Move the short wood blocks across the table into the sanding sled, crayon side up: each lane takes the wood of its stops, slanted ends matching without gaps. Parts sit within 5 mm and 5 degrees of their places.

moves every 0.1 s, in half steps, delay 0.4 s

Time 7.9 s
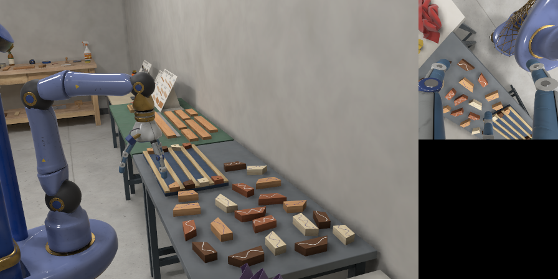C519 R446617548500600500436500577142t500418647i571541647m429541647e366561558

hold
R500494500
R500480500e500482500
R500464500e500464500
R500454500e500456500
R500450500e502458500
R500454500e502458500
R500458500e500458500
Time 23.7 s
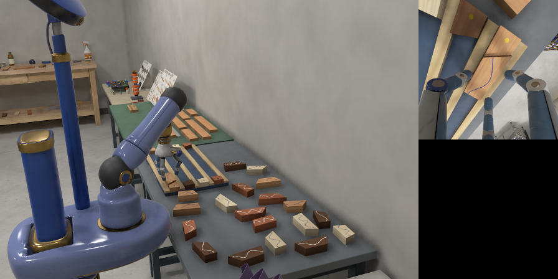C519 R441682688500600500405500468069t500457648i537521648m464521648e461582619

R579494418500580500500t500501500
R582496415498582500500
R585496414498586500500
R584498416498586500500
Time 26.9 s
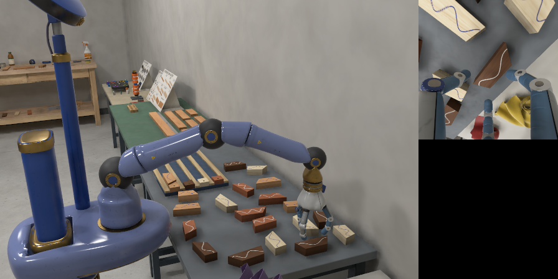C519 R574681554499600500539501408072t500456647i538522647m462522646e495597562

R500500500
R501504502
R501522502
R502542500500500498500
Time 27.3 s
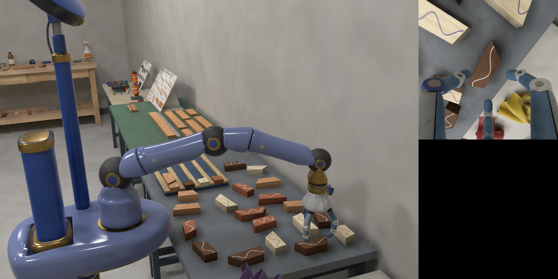C519 R576681552500600500531500405072t500456647i538522647m462522646e497603560

R502548500
R502540500
R500528500
R500516500
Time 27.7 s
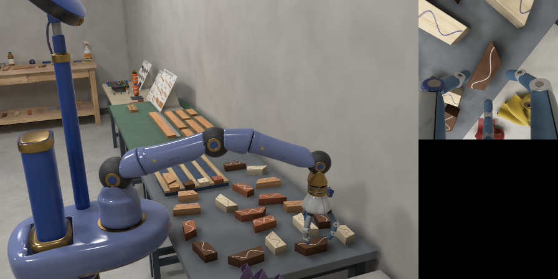C519 R576683552500600500532500405072t500456647i538522647m462522646e497603560

R500508500
hold
hold
hold
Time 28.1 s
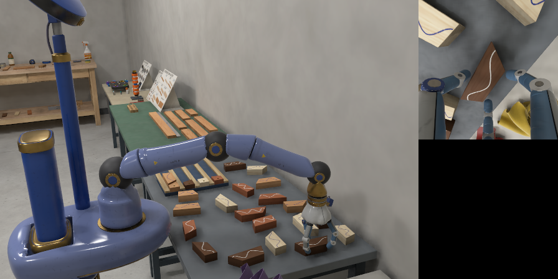C519 R577692552501600501531500405072t500456647i538522647m462522646e498607560

Rt500504501i497498501m502499501
Rt500503501i498498501
Rt500503501i498498501m502499501
Rt500503501i498498501m502499501
Rt500503501i498499501m502499501
Rt500503501i498499501m502499501
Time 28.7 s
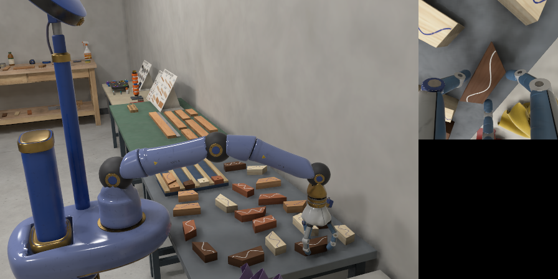C519 R577692552501600501531500405071t500457647i538522647m462522647e498608560

Rt500504501i497499501m502499501
Rt500504501m502499501
Rt500504501i497498500m502498501
Rt500504501i497497500m502498501
Rt500505500
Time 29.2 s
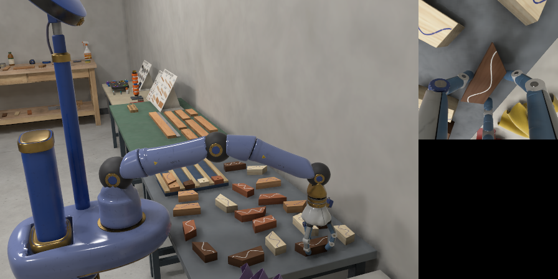C519 R577692552501600501532500405063t500462649i534520649m465520649e498608560

Rt500506500m502497501
R500500500m503496500
R500490500i499497500
R500476500m502497500
R500456500
R498440501500498500500
R491436510500496500500
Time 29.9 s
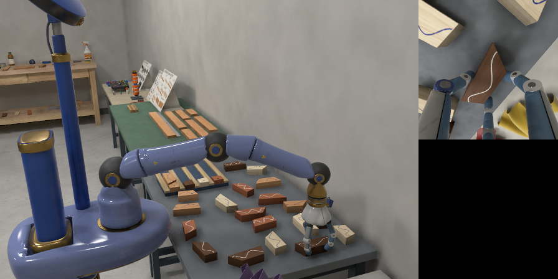C519 R577692552501600501532500405059t500463651i532520650m467520651e498608560

R482440524500492500500
R462454548500486500500
R444470569500478500500
R429482588500472502500
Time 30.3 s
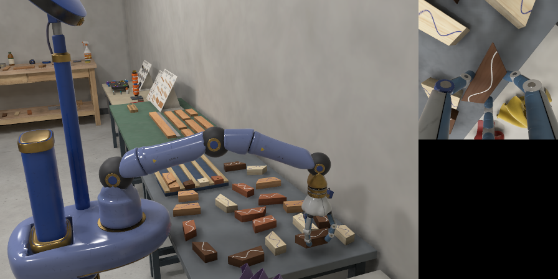C519 R576682552501600501532500405060t500463651i532520650m467520651e497603560

R422488600500470502500
R417492603500468502500
R417494603500468502500
R417498603501468502500
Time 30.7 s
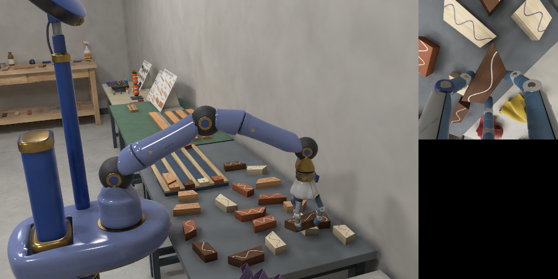C519 R569674562502600501542500409060t500463651i532520650m467520651e490588566

R417498605501468502500
R417498605500468502500
R417500605500468502500
R419500604500468502500
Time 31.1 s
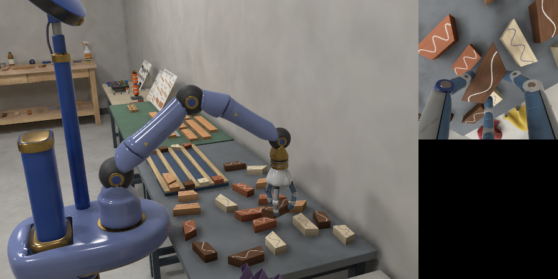C519 R549673586501600500564499423060t500463651i532520650m467520651e479573576

R417500605500468502500
R417500605501468502500e471488528
R417502603501468502500e474492529
R419504604500468500500e475496535
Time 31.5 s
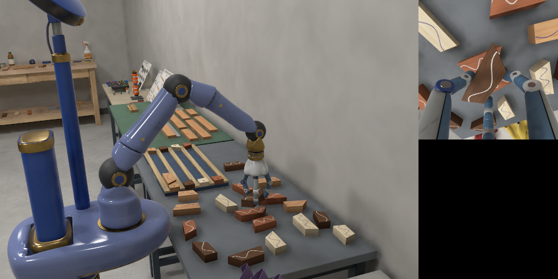C519 R534673606501600500579499439060t500463651i532520650m467520651e469565584

R419504606500468500500
R416506607501468502500
R417506603501468502500
R417506603500466500500
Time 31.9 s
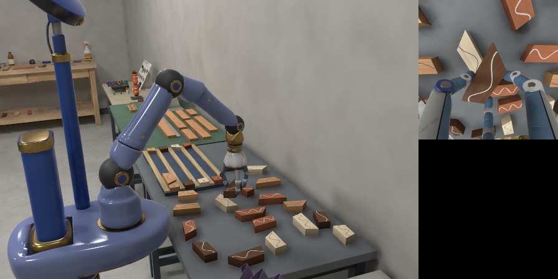C519 R514673631500600500592500462060t500463651i532520650m467520651e462562591

R415506605500466500500
R417504605502468500500
R417506605502468500500
R419504604502468500500
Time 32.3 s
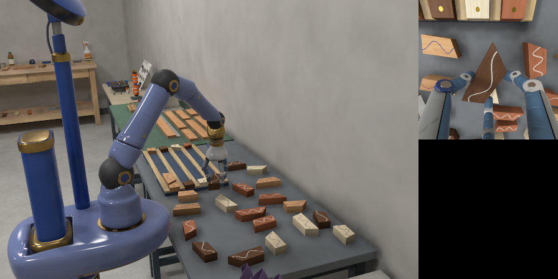C519 R498674651500600500598500482060t500463651i532520650m467520651e457564600

R420504602502468500500
R427502589500472500500
R439500574500478500500
R459500552502484500500
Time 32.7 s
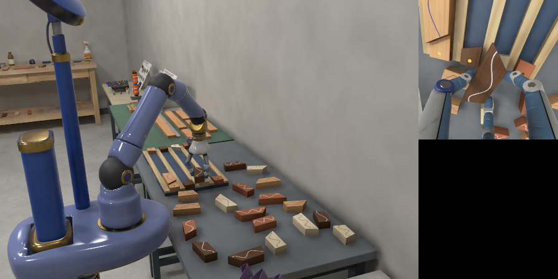C519 R478676677500600500600500510060t500463651i532520650m467520651e452568612

R476502531502490500500
R488510514
R497518503
R500524500502500500500
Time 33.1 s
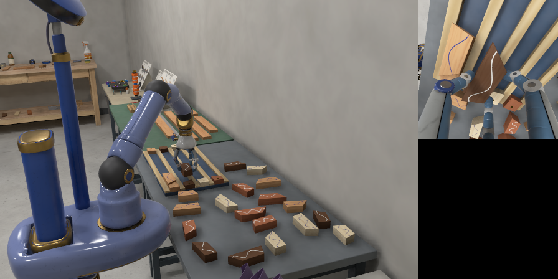C519 R463676695500600499596500529060t500463651i532520650m467520651e447576623

R500524498
R500516498
hold
hold
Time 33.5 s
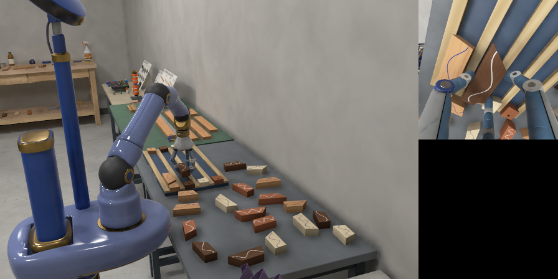C519 R461679697500600500595500532060t500463651i532520650m467520651e446580626

hold
R505506489
R507512479
R504516484
R501514494498500500500
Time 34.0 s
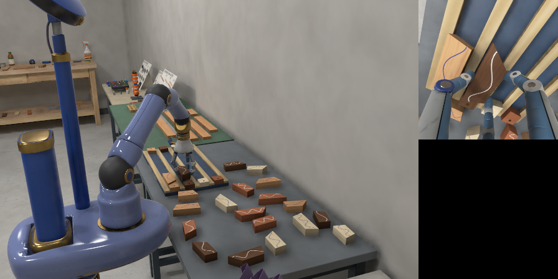C519 R461682697500600500595500532060t500463651i532520650m467520651e447581627

R501514496
R501510494
R501508494
R501506496
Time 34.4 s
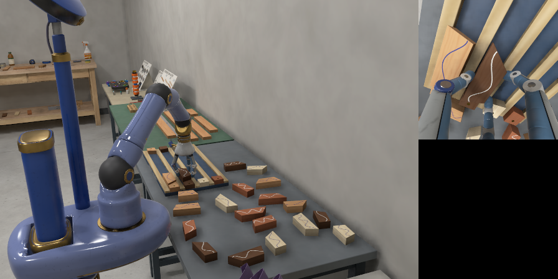C519 R462685695500600500595500532060t500463651i532520650m467520651e447580626

hold
hold
hold
Rt500503500i499498500m500498500
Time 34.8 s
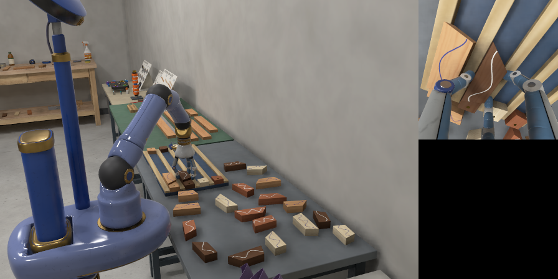C519 R462687694500600500595500532059t500463651i533519650m467520651e448581627

Rt500499500i500500501m499500500
Ri501501500
R502498500t500499500i502501500m498501500
R502492500t500498499i502501499m497501499
R504484501t500497499i503501499m497502499
R502476500t500496497i503502498m497501498
R502472499500498500500t500496497i505503498m496501498
R510472492500492500500t500495497i507504497m495502497
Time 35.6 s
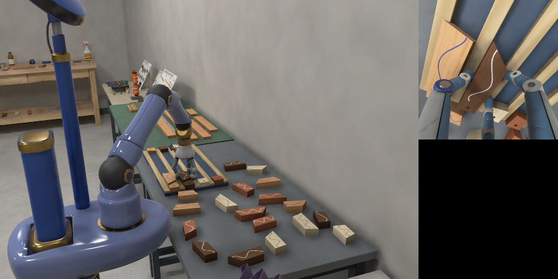C519 R462687694500600499595500532062t500461651i534520651m467521651e448581627

R523476483500486498500t500497498i504502498m497501498
R545482466500472498500t500499499i500499499m499500499
R566488450500458498500t500501500i498498500
R585494436499446496500t500501500m501499500
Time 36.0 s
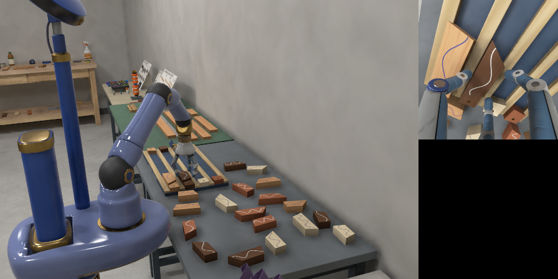C519 R463683694500600500595500532069t500457649i537522649m463522649e447579625

R597496429498440493500t500501500i498499500
R598498425497438495500e555490443
R600498426497436495500
R598500425497438495500
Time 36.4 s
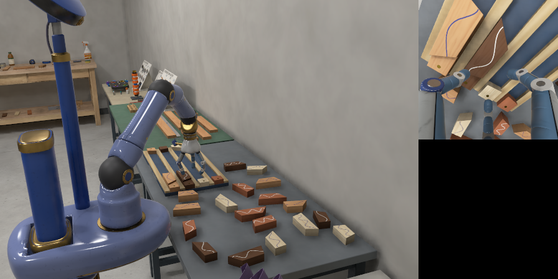C519 R472679687501600500586499551075t500455647i540523647m461523647e452575619

R598500425496438493500
R598500425496438493500
R598500425495436495500
R598502425493438494500
